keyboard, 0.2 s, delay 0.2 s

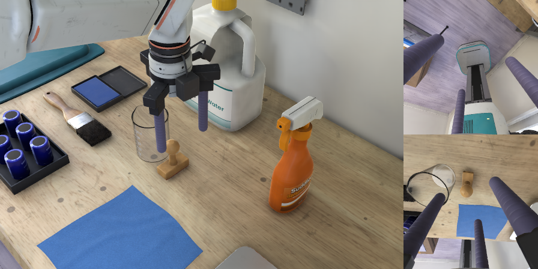R -51 550 614, 0 100 -1, 99 0 13, 86. L -628 380 462, 0 100 0, 100 0 -1, 116. Camera 664, 0 68 74, 100 0 0

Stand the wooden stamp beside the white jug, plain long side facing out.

-
